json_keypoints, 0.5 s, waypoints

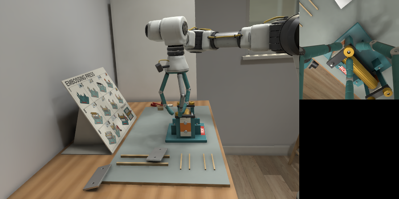R 452 -162 120, 0 0 -100, 17 -99 0, 30, tips 0 -22 200, 19 11 199, -18 12 200. Base. Camera 556 721 379, -1 -97 -23, -100 2 -6
{"arm": {"points": [451.5, -162.6, 239.6, 447.7, -137.6, 119.6, 456.1, -187.3, 119.6], "thumb": [0.0, -21.8, 199.9], "index": [18.6, 10.5, 199.3], "middle": [-18.1, 11.7, 199.5]}, "base": [0.0, 0.0, 0.000]}

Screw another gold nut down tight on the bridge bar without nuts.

{"arm": {"points": [452.2, -162.1, 240.0, 431.1, -159.5, 120.1, 472.9, -164.0, 120.0], "thumb": [0.0, -15.8, 199.8], "index": [14.6, 8.6, 199.3], "middle": [-14.2, 8.1, 199.5]}, "base": [0.0, 0.1, 0.000]}
